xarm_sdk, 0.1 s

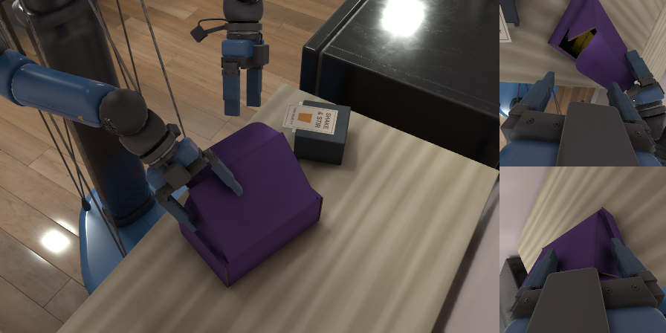R 485 -83 145, 64 21 -74, -28 -83 -48, 94. L 384 93 203, 37 -40 -84, 28 -81 51, 94. Base. Camera 896 -380 857, -46 44 -77, 71 71 -2
right.set_servo_cartesian([485.2, -82.8, 144.8, -146.9, -28.4, -35.8])
right.set_gripper_position(850)
left.set_servo_cartesian([384.4, 93.0, 202.7, 148.6, -10.7, 25.8])
left.set_gripper_position(848)
base.move(0.0, 0.0, 0.0)

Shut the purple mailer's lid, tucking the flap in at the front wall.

right.set_servo_cartesian([485.9, -82.8, 144.2, -146.9, -28.3, -35.7])
left.set_servo_cartesian([379.2, 57.9, 186.5, 148.5, -8.5, 25.8])
